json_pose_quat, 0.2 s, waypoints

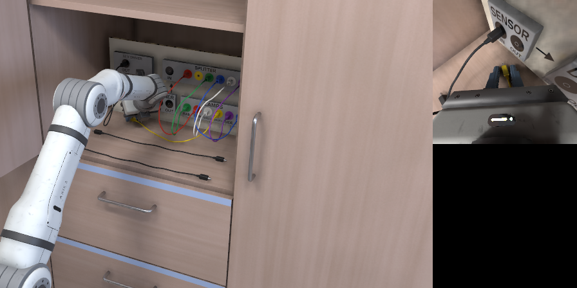R 801 155 16, 47 58 -67, 77 -63 -1, 24. Base. Camera -530 -619 655, 85 31 -43, 36 -93 5
{"arm": {"position": [0.801, 0.155, 0.016], "rotation": [0.176, -0.827, -0.390, -0.365], "gripper": 0.024}, "base": [0.000, 0.000, 0.000]}

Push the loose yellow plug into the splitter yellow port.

{"arm": {"position": [0.801, 0.154, 0.017], "gripper": 0.000}}
